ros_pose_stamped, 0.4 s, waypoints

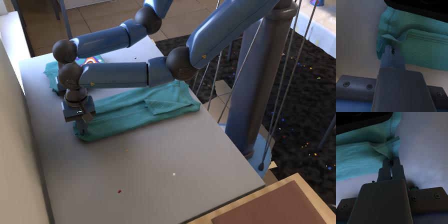R 603 -101 36, 5 0 -100, 100 -8 5, 7. L 612 29 34, 5 0 -100, -100 7 -5, 3. Base. Camera 663 793 832, -31 -64 -71, -90 43 0
right_pose: {position: {x: 0.6026, y: -0.1008, z: 0.0362}, orientation: {x: 0.734, y: 0.678, z: 0.017, w: 0.019}}
right_gripper: {position: 0.0074}
left_pose: {position: {x: 0.6116, y: 0.0289, z: 0.0342}, orientation: {x: -0.680, y: 0.733, z: -0.015, w: 0.019}}
left_gripper: {position: 0.0035}
base: {forward: 0.0000, left: 0.0000, turn_left: 0.000}

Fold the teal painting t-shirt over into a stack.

right_pose: {position: {x: 0.5920, y: -0.0999, z: 0.0712}, orientation: {x: 0.733, y: 0.677, z: 0.050, w: 0.046}}
right_gripper: {position: 0.0068}
left_pose: {position: {x: 0.6006, y: 0.0293, z: 0.0693}, orientation: {x: -0.678, y: 0.731, z: -0.046, w: 0.054}}
left_gripper: {position: 0.0000}
base: {forward: -0.0001, left: 0.0000, turn_left: 0.000}
